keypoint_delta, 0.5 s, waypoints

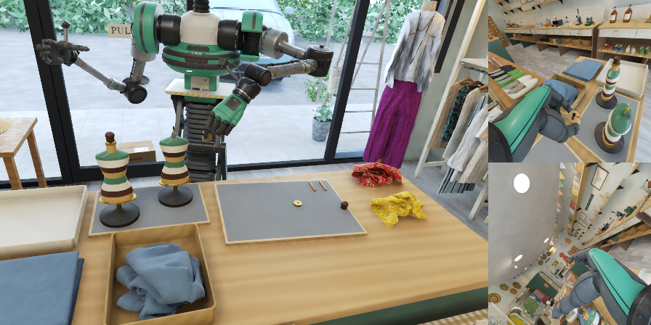R -529 221 1078, 79 -17 -59, -61 -22 -76, 96, tips 15 -12 123, 21 106 124, 4 106 125, -13 107 122, -28 104 102. L -75 406 907, -43 89 15, 35 1 94, 12, tips 15 -26 124, 15 -61 125, 7 -45 63, -10 -42 56, -22 -41 51. Base. Camera 697, 3 48 88, 100 -7 0

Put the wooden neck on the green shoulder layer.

R500500500 L407481517525500523520500555t501485496i503515495m500500500r500500500l500500500 B500500500
